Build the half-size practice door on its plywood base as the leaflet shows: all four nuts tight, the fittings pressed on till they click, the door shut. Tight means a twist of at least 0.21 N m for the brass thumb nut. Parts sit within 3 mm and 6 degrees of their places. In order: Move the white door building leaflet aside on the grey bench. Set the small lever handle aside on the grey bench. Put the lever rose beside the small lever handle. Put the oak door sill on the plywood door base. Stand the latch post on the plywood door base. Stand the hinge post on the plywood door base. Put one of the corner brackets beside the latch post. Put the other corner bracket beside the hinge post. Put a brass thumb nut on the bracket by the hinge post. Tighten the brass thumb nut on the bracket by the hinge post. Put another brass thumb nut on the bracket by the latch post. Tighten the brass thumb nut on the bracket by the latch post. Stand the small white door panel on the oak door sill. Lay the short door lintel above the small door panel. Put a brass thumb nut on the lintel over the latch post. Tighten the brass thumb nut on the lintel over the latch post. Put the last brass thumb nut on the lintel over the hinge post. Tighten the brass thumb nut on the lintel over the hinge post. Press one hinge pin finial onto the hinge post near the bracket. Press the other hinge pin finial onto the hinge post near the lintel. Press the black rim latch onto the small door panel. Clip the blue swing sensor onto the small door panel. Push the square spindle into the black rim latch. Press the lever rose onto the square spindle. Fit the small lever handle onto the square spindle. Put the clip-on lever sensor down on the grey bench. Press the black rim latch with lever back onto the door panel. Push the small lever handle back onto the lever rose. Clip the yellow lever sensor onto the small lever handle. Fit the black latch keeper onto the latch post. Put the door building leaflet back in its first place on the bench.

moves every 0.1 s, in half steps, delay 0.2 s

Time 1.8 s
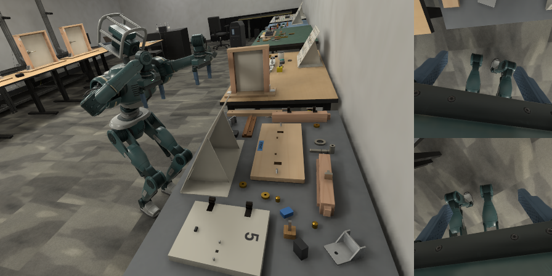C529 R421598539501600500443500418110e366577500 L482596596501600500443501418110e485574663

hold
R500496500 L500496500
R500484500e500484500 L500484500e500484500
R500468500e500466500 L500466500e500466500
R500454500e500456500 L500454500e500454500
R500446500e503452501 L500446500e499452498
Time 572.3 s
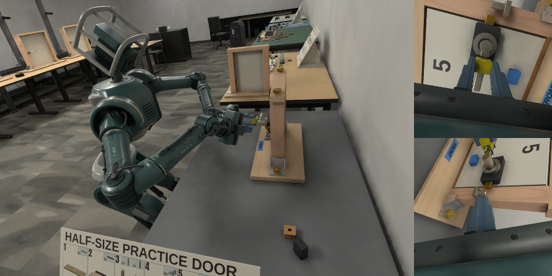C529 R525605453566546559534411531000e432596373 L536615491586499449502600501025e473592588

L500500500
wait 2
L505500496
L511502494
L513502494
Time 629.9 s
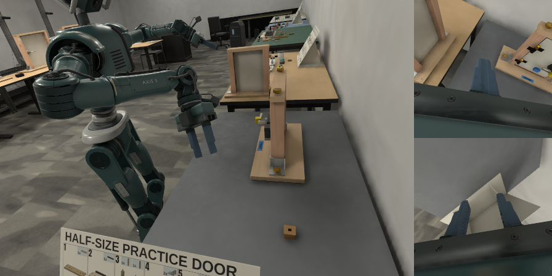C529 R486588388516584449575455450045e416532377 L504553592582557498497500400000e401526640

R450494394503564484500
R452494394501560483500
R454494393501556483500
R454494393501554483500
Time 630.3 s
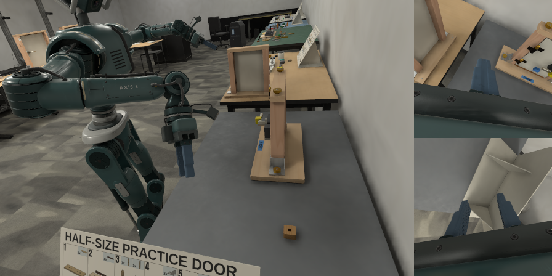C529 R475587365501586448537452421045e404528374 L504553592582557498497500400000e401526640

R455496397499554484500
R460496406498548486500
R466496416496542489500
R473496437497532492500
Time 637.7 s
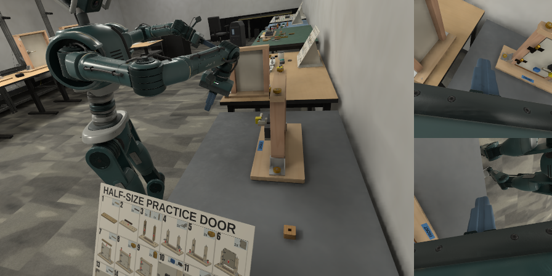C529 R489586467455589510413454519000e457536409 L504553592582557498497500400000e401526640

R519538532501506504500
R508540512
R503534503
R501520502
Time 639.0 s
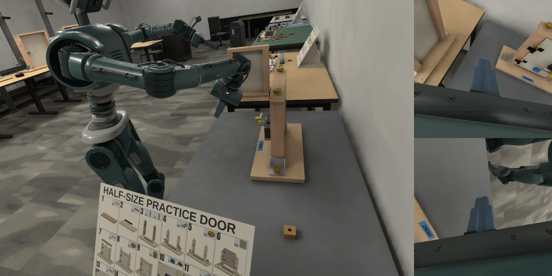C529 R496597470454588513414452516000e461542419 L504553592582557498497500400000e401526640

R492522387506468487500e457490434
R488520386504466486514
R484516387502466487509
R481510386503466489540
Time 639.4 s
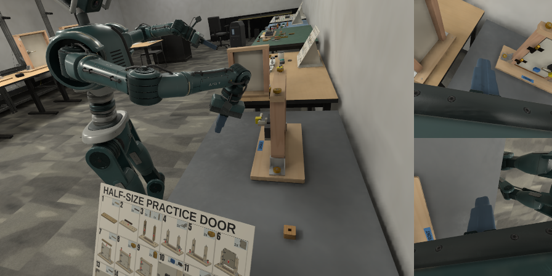C529 R495602448460591510408460493000e453541405 L504553592582557498497500400000e401526640

R477506385499464492536
R472502385496464493532
R469498388494464494500
R467492389494464494500
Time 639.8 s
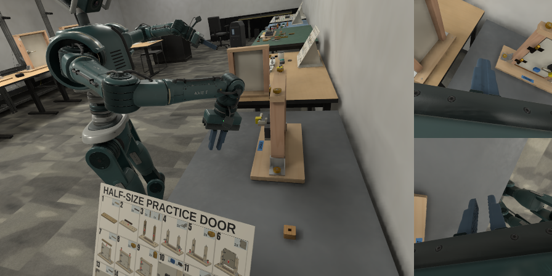C529 R491605423467594501410469469022e442540392 L504553592582557498497500400000e401526640

R464486390493462498500e441474461
R462482390490462501500e447472467
R459476394488462502500
R457470394486462502500
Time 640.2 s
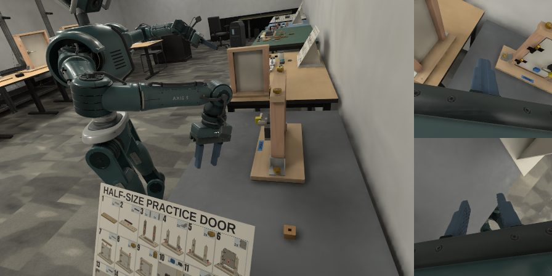C529 R484604398472595488421470447045e429535383 L504553592582557498497500400000e401526640

R453462397485462507500
R453458402484464509500
R456460411485466511500
R460462425485470511500
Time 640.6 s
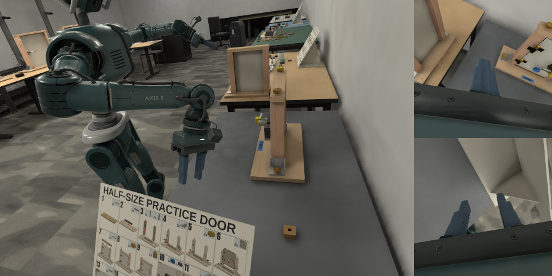C529 R474597375476593471439463430045e416531377 L504553592582557498497500400000e401526640

R472470446488478508500
R482480464494486506500
R492490482497494503500
hold
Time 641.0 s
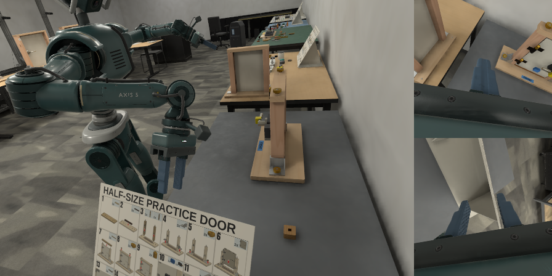C529 R466589359477587457458451423045e405528374 L504553592582557498497500400000e401526640

hold
hold
hold
R496516493
R492530484
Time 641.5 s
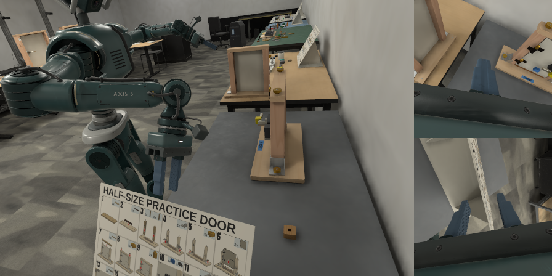C529 R465588357477586455461450423045e404528374 L504553592582557498497500400000e401526640

R489542478
R488546477
R487546475498500501500
R488544477
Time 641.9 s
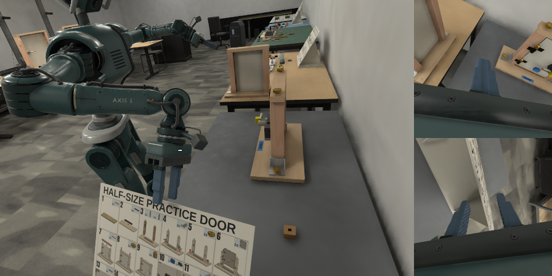C529 R464594354477586455461450423045e403528373 L504553592582557498497500400000e401526640

R489538480
R492528484
R497516491
hold
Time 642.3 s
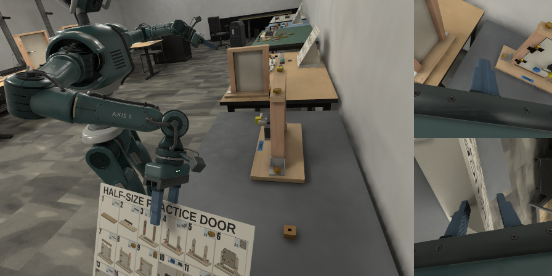C529 R461603349477586454461449423045e404529374 L504553592582557498497500400000e401526640

hold
R500498500500500500460
R500498500500500500460
R500500500500500500460
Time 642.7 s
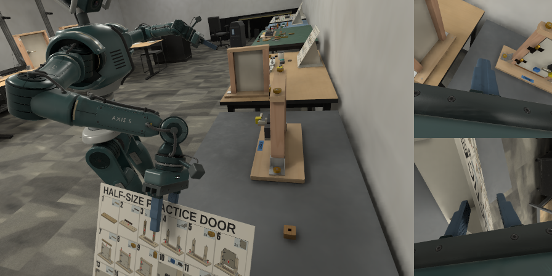C529 R461605348477586454461449423045e404529374 L504553592582557498497500400000e401526640

R500500500500500500465
hold
hold
hold
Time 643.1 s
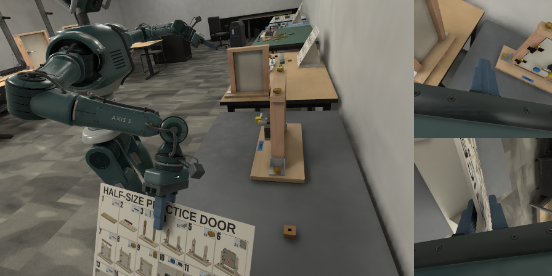C529 R461605348477586454461449423017e404529374 L504553592582557498497500400000e401526640

hold
hold
hold
R498490501
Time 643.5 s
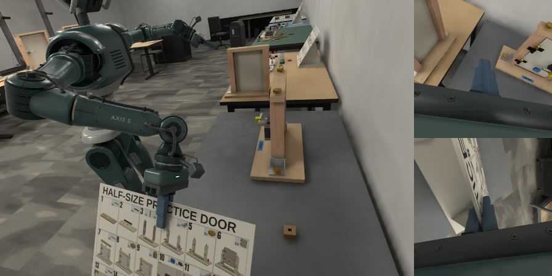C529 R461605348477586455461450423003e404529374 L504553592582557498497500400000e401526640

R498478501
R502464499
R503458501
R501462502
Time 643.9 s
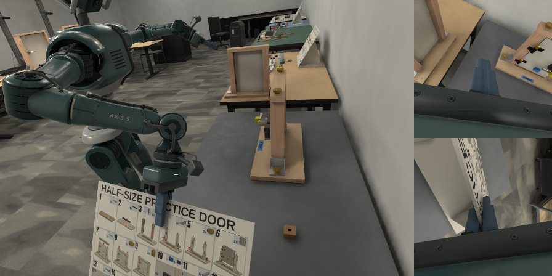C529 R460602348477586455461449423003e403529373 L504553591582557498497500400000e401526640

R500472500
R500484500
hold
hold
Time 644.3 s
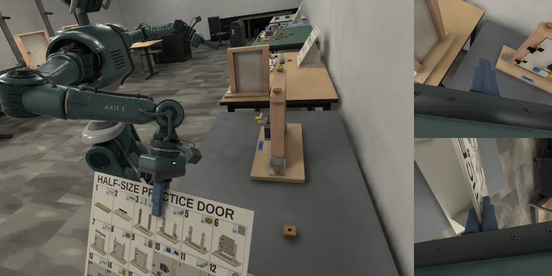C529 R460595348477586455461449423003e401528373 L504553592582557498497500400000e401526640

hold
R504498518500508500500
R507498540501516497500
R512496563503526497500
R514496580503534497500
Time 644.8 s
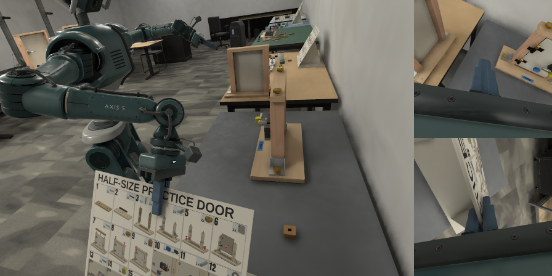C529 R461595349476586455459449424003e401528373 L504553591582557498497500400000e401526640

R517496591501536497500
R518496593501538497500
R518496593502538499500e548504512
R518498593500538500500
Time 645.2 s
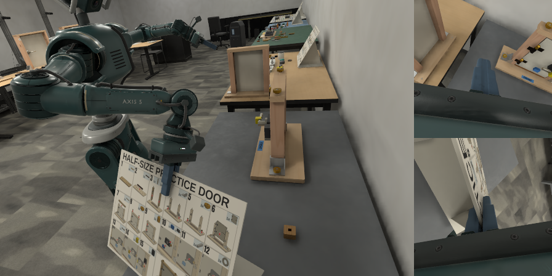C529 R464595365469588464441452435003e408530374 L504553592582557498497500400000e401526640

R521498594499536498500
R521500594501532497500
R520498592501532497500
R522498592499532498500
